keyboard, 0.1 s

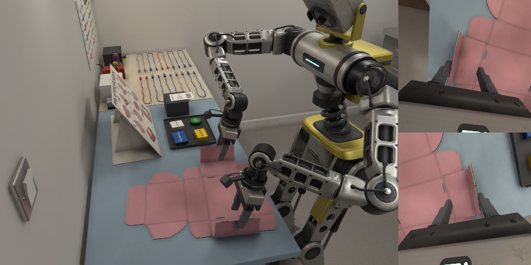R 55 718 1025, -28 96 -3, -8 0 100, 60. L 91 719 704, -27 96 -3, -13 -1 99, 60. Base. Camera 789, -2 52 85, 100 3 0

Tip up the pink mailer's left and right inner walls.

R> a2 w14 q1 l4 x1 L> d1 r1 s13 i1 e1 l4 x1
